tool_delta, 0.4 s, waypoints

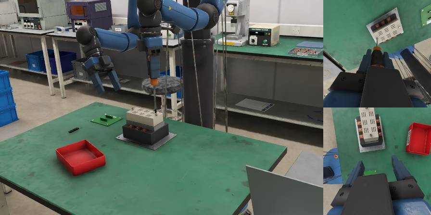R -217 397 1245, 36 83 -42, -59 -15 -80, 76. L -43 311 1120, 1 100 0, -27 0 96, 31. Base. Camera 560, -2 36 93, 100 5 0

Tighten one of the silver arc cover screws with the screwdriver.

R500500500 L500500499499500397469 B500500500
